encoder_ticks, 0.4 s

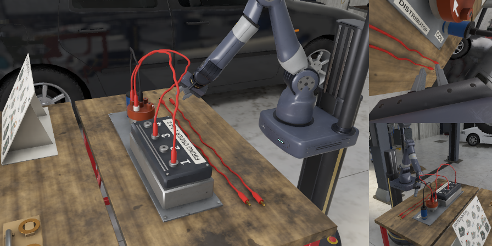R joints 20 34 110 -83 33 -3, 444 -270 133, 23 -66 -71, 74 -36 57, 26. Torso joints 508. Base. Camera 1002 1025 779, -36 -80 -49, -92 39 3
2279,2436,3294,1103,2423,2019,26,508,0,0,2048

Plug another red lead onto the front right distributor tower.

2352,2489,3241,1118,2436,1763,26,508,0,0,2048
